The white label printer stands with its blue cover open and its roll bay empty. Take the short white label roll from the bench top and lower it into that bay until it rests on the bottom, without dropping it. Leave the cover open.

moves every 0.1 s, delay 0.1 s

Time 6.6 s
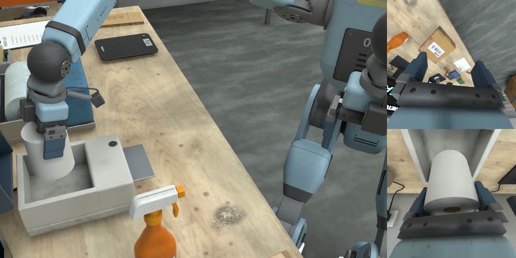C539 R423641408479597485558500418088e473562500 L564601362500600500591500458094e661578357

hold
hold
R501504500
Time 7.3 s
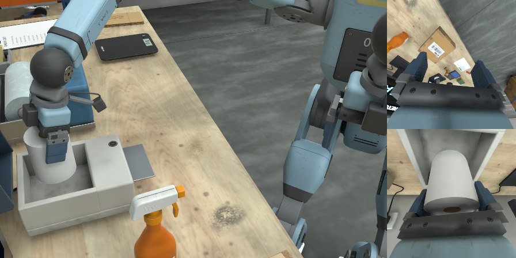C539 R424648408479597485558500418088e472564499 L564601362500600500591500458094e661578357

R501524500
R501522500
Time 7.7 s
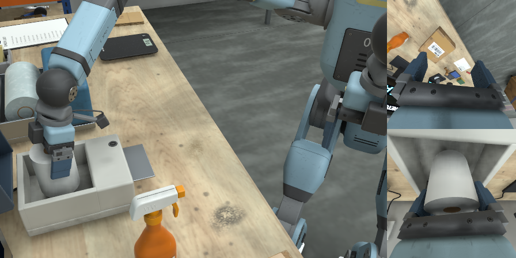C539 R424659408479597485558500418088e471568496 L564601362500600500591500458094e661578357

R500508500
R501505500
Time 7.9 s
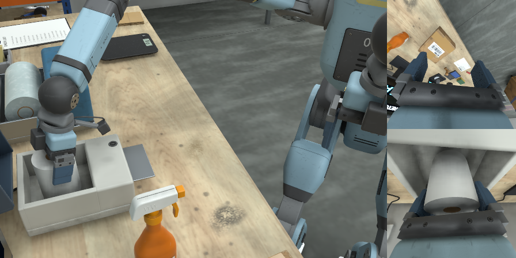C539 R424661408479597485558500418088e471569495 L564601362500600500591500458094e661578357

R501504500e498506500
Re499504502
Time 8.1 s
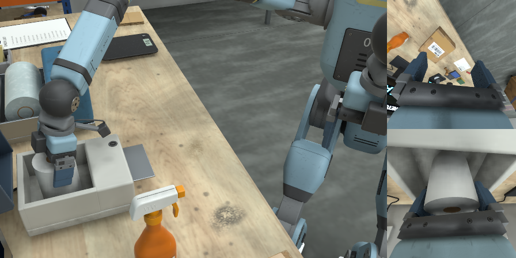C539 R424662408479597485558500418088e471570495 L564601362500600500591500458094e661578357

R500501501
hold
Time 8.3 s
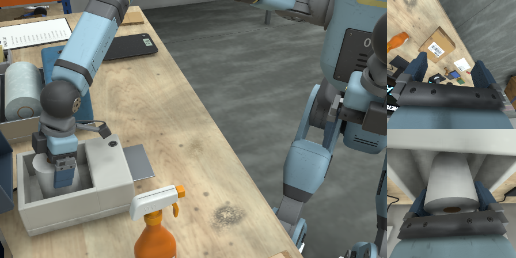C539 R424662408478596485558500418088e471570495 L564601362500600500591500458094e661578357

hold
R500499500500500500500
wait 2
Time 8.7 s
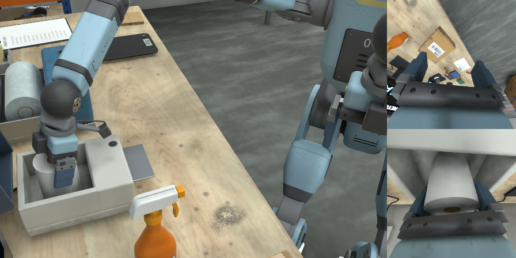C539 R424662408478596485558500418088e471570495 L564601362500600500591500458094e661578357

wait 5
R500500500500500500510
hold
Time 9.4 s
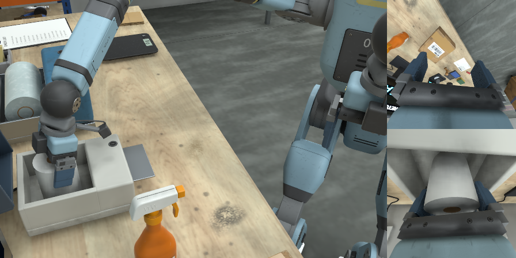C539 R424662408478596485558500418088e471570495 L564601362500600500591500458094e661578357

hold
hold
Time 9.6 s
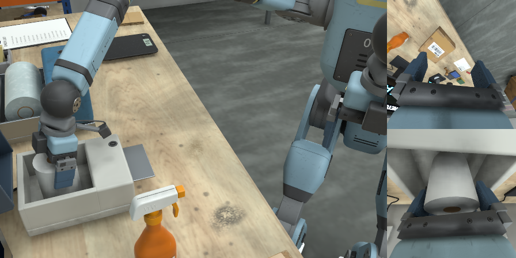C539 R424662408478596485558500418094e471570495 L564601362500600500591500458094e661578357

R500499500
R500495501500500499500
R500488501
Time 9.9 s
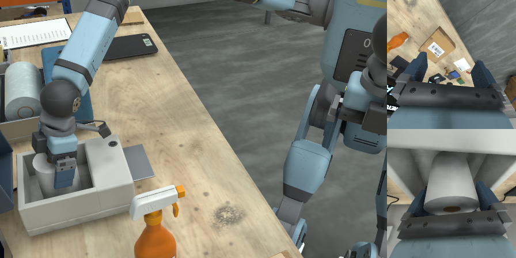C539 R424660408479597485558500418094e471570496 L564601362500600500591500458094e661578357

R500477500
R501468501
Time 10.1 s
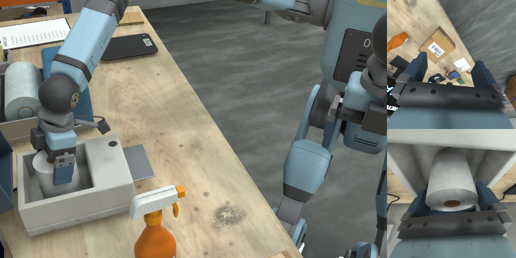C539 R424654408479597485558500418094e471568497 L564601362500600500591500458094e661578357

R507460503
R514457505
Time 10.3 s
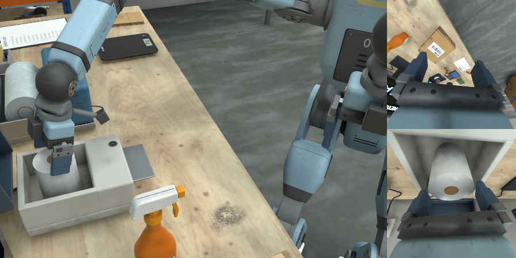C539 R425648409479597485558500418094e472564500 L564601362500600500591500458094e661578357

R523459508
R530465511
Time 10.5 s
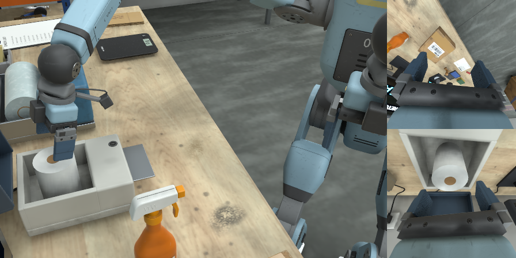C539 R432637411479597485558500418094e474559505 L564601362500600500591500458094e661578357

R530472511
R526479509
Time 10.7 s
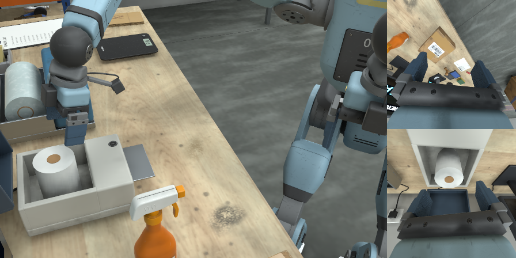C539 R437632413479597485558500418094e475555511 L564601362500600500591500458094e661578357

R519486507
R512491504
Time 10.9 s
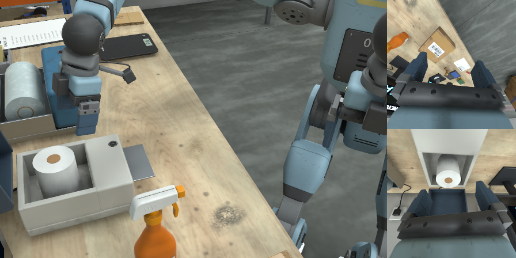C539 R442628415479597485558500418094e476554514 L564601362500600500591500458094e661578357

R505496502
hold
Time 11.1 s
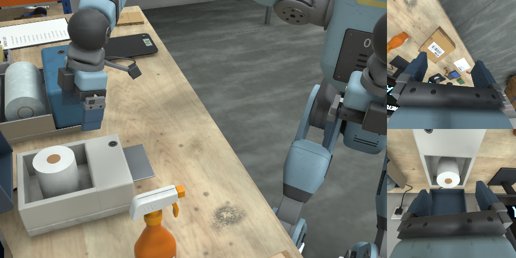C539 R443627415479597485558500418094e476553515 L564601362500600500591500458094e661578357

hold
hold
